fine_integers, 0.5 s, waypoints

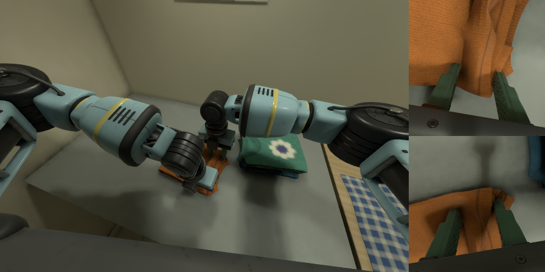R 496 -12 827, -8 -9 -99, -33 -94 11, 41. L 380 31 826, 12 -16 -98, -34 -93 12, 42. Base. Head 6 49. Camera 207 8 1260, 66 7 -75, 10 -99 0
49649,-1184,82652,29904,-5188,-928,4067,37998,3091,82566,29492,-4985,2130,4233,0,0,0,1003,8511

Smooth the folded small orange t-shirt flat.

49688,-1568,82568,29877,-5323,-936,5165,37733,2750,82526,29473,-4976,2104,5232,-5,-14,-6,1005,8511
